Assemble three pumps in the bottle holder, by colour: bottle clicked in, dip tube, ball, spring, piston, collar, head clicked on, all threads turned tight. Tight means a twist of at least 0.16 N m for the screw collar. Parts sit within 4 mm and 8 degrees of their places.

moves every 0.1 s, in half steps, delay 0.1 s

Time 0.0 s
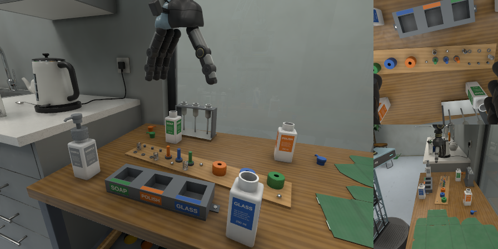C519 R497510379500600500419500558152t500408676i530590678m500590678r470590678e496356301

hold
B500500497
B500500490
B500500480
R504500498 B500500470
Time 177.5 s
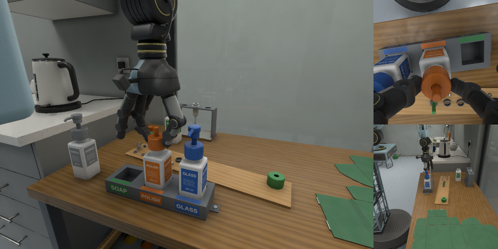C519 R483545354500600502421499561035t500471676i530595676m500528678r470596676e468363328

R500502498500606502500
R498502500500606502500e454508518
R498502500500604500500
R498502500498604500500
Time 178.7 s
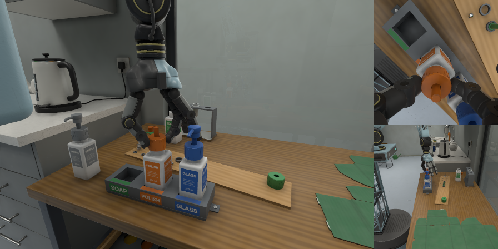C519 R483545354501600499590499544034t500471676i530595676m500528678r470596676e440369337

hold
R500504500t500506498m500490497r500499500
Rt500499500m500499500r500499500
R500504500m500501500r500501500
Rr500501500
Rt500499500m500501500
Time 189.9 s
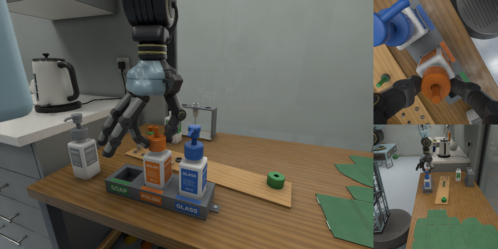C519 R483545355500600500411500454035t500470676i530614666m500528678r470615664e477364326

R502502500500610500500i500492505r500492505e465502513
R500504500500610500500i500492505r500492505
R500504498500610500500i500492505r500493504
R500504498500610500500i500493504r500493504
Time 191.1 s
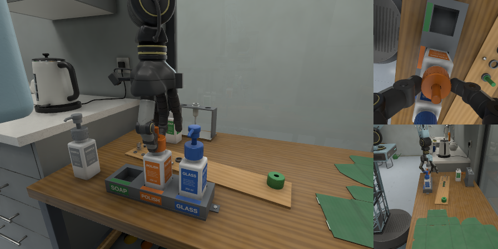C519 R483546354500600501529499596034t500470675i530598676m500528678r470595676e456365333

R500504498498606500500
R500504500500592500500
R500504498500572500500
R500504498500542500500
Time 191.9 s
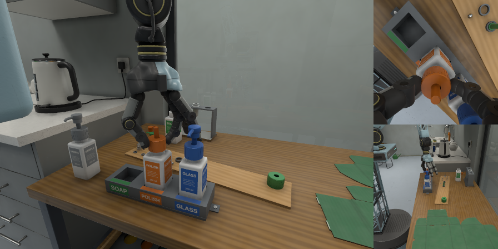C519 R483546354500600500590500544034t500470675i530598676m500528678r470595676e443369337

Rt500501500m500500501
Rt500499500m500501500
hold
R500506498t500499500m500501500
R500504498500496500500t500499500
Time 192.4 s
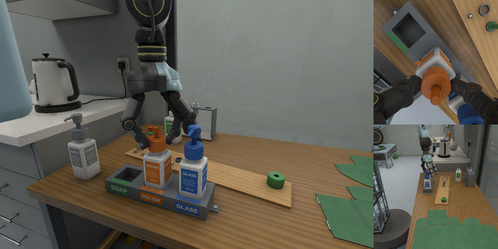C519 R483546354500600500590500544038t500469676i530598676m500530678r470595676e443369337

R500502500500474500500t500495500i500502499m500504500r500502499
R502502500500446500500t500492500i500514492m500507500r500514492
R502500500500418500500t500492500i500520487m500508500r500520489e535490491
R502498500500400500500t500496500i500519487m500504500r500518489
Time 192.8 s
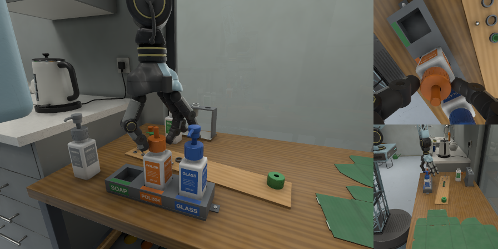C519 R483547354500600500576500565049t500463676i530606671m500535678r470602672e446368337

R500496502500392500500i500513490m500501500r500513491
R502496502500390500500i500508493m500499500r500511492
R502498502500390498500i500505496
R500498502500390498500i500503497r500505496
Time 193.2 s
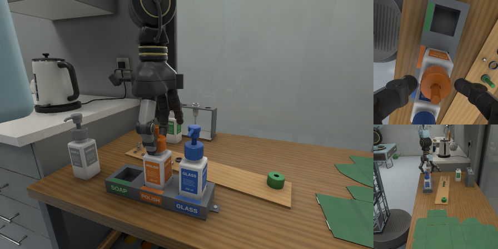C519 R483546354500600500508500600054t500461676i530622659m500538678r470622659e456366334

R498498502500390500500
R500498502500390500500
R502498500500390500500
R500498500500390500500i500503497e527496488
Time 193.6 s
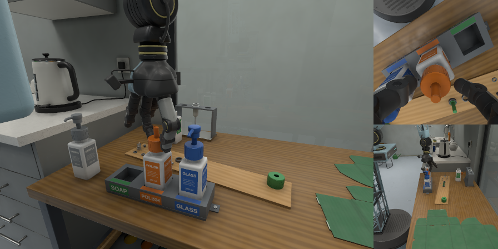C519 R483546355500600500433500575054t500461676i530619662m500538678r470625657e465364331

R500498500500392500500i500503497
R498498500500392500500i500503497
R498496500500390500500i500503497
R500496500500390498500i500503497
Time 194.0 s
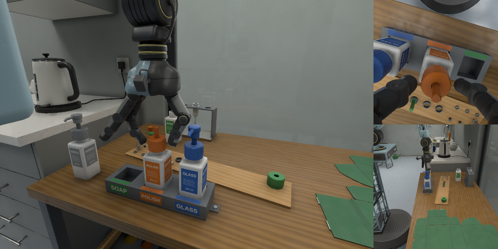C519 R483545355500600500400500504054t500461676i530617663m500537678r470625657e471364328

R500498498500390498500
R500498498500394500500i500505496
R500498498500408500500i500506495
R500498500500430500500
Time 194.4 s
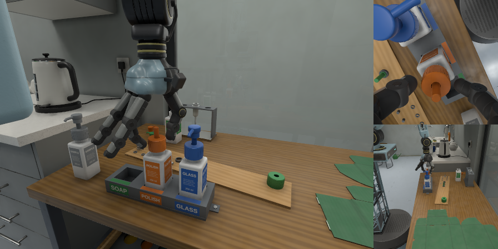C519 R483545355500600500426500433054t500461676i530617664m500537678r470625657e476363326

R498500500500460500500i500505496
Ri500505496
Ri500505496
Ri500503497
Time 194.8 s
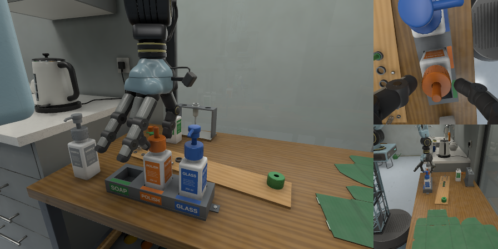C519 R483545355500600500446500416054t500461676i530622660m500537678r470625657e479363324

hold
hold
R500502498t500501500i500501499m500498500
Rt500505500m500495500
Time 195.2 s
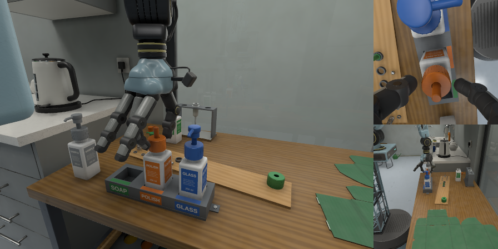C519 R483545355500600500445500416054t500461676i530624657m500537678r470625657e479363324

R500504500m500495500
Rt500505500m500495500
R500504500t500505500m500495500
Rt500505500m500495500
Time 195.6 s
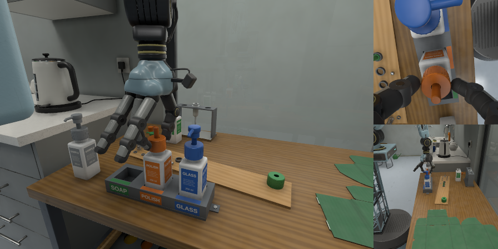C519 R483545355500600500445500417043t500465676i530624657m500532678r470625657e480364325

Rt500505500m500499500
Rt500503500m500495499
R500502500t500509497i500495505m500485495r500497503
R500504500500504500500t500515495i500493506m500475491r500493506
R500504500500524500500t500516494i500493506m500473490r500491508
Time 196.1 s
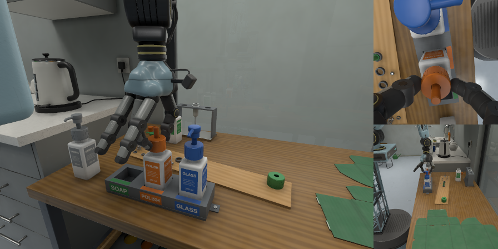C519 R482546355500600500445500417037t500469676i530622659m500529678r470623659e479364325

R500502500500550500500t500516495i500492506r500492506
R500502500500576500500i500492506r500491506e475500509
R500502500500594500500i500492506r500494504
R502502500500604500500i500492505m500474491r500498501
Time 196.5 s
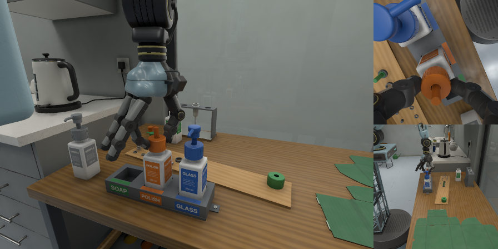C519 R483546355500600500416500445036t500470675i530613667m500529677r470608670e477364327

R502502500500604500500i500493505
R500502500500604502500
R500502500500604502500i500496502e471502512
R502502498500604500500i500502499
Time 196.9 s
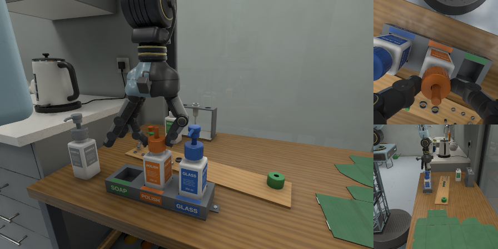C519 R483546355500600500401500517036t500470675i530606672m500528677r470603674e472364328

R500502498500606500500i500502498
R500502498500604500500i500499500
R502502498500604502500
R500502500500602500500i500495503
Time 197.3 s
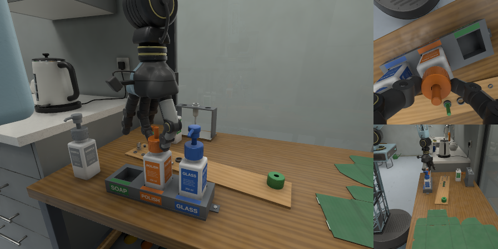C519 R483546354500600500439500580036t500470675i530604672m500529677r470602674e465365330

R500502498500602500500i500495503
R500502498500602500500
R500504498500604502500e456510516
R500502498500604502500
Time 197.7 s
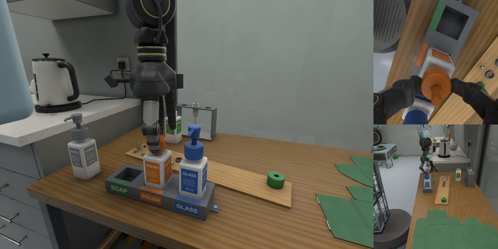C519 R483546354500600500510500600036t500470675i530599675m500529677r470602674e458365333

R500502498500600500500
R500504498500586500500
R500502498500566500500
R500502500500538500500
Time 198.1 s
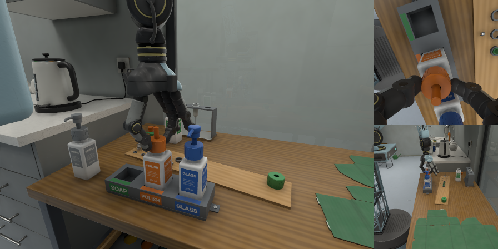C519 R483546354500600501569499572036t500470675i530599675m500529677r470602674e448368336

hold
hold
hold
hold
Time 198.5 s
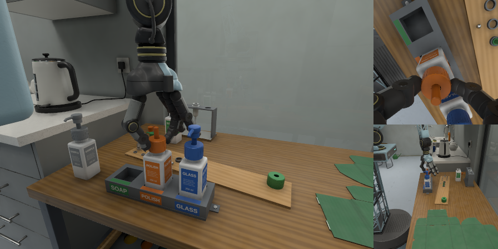C519 R483546354500600501576499564036t500470675i530599675m500529677r470602674e446368336

hold
hold
hold
R500504498t500514496m500477493
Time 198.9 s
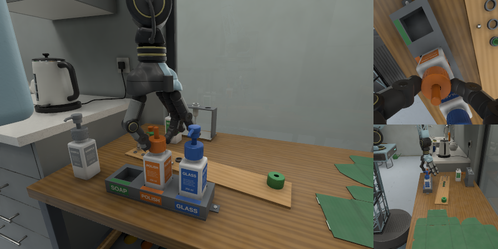C519 R483546354500600501576499565036t500470675i530599675m500529677r470602674e446368336

Rt500506499m500490498r500502499
Rt500499500m500499500r500501500
Rm500500499
R500504500t500499500m500500499
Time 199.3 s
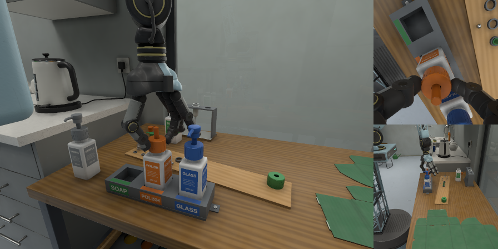C519 R483546354500600501577499564039t500468675i530599675m500531678r470603674e446368336

R500498500t500499500r500499500
R500472500t500497500i500505497m500501500r500504498
R499444506500502500500t500494500i500510494m500505501r500508495
R491440536500508500500t500493500i500514491m500506501r500515490e445474467
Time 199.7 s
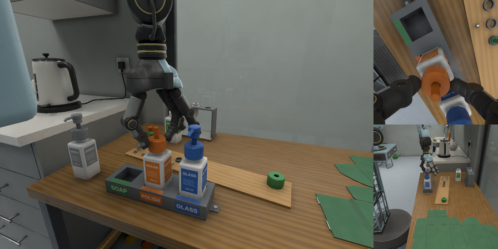C519 R483543354500600501577499564043t500466675i530601674m500532677r470604672e445367335

R483456569498516500500t500495500i500515490r500515489e438498490
R477478602498522500500t500498500i500514490m500502500r500512490e430526518
R471494617498526500500i500510492r500506495e426546536
R468500623500528500500i500506494r500505496e431556544
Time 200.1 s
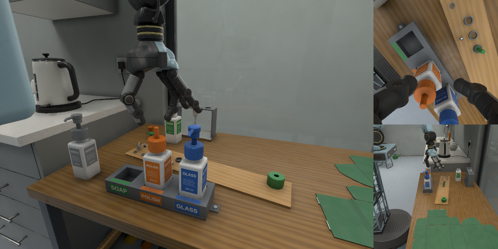C519 R479535370500600500584500554053t500461675i530620662m500537678r470619662e432366332

R471504625502528500500i500504496e439558543
R471502625502528500500i500505496r500504496e447560541
R471502625502528500500i500503497e453562541
R471502625502528502500i500504496e461564542
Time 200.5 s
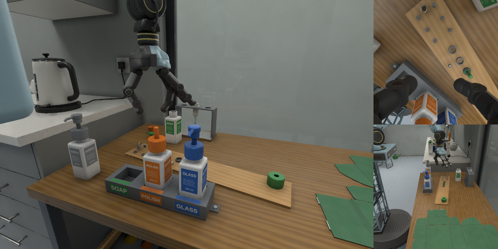C519 R472535399501600499594500533053t500461675i530623659m500537678r470624658e416382343

R471502625502528502500i500502498
R471502625502528500500
R472502623502528500500
R472504623502528500500e488576542
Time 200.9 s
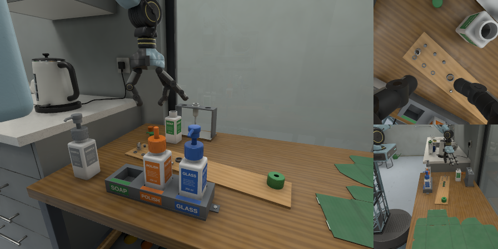C519 R467536422501600499599500515053t500461675i530625657m500537678r470624657e411393350

R475502625502528502500e493578541
R472502625502528502500e502580542
R473502625504528501500e512582543
R474506619504528499500
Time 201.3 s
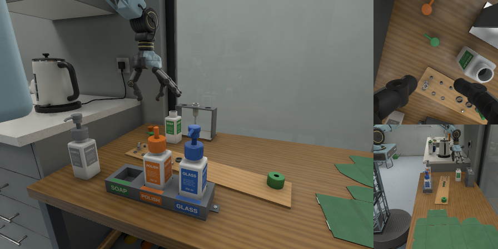C519 R461536447500600499600500495053t500461675i530625657m500537678r470624657e409410359

R475510614502528500500
R479536602502524502500
R485570585502518502500
R491600554504510501500
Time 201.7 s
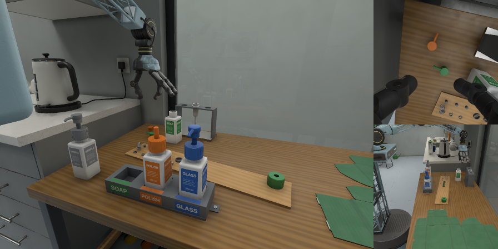C519 R456542470501600498597499477053t500461675i530625657m500537678r470624657e415429368

R497610525504504501500e519584520
R503596504
R502572500
R502540502
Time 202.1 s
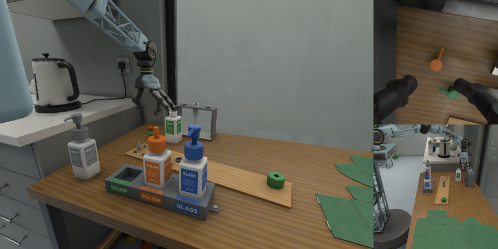C519 R454562475500600499596499474053t500461675i530625657m500537678r470624657e421448373

hold
hold
hold
R502500498
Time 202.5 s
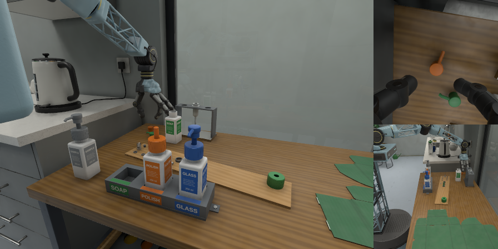C519 R455565475500600500596500474053t500461675i530625657m500537678r470624657e421451374

hold
Rm500499500
R502516500t500503500m500496500
R504540499t500504500m500495500
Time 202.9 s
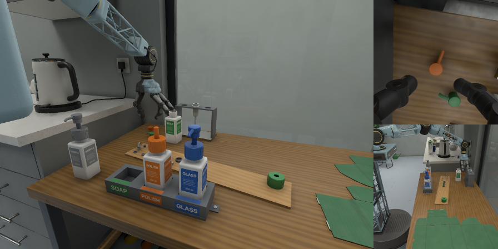C519 R455565475500600500596500474053t500461675i530625657m500537678r470624657e421450373

R504560499t500504500
R502560500t500501500
R500550498t500506499i500496503m500490498r500497503
R500534500t500501500i500500501m500499500r500501500
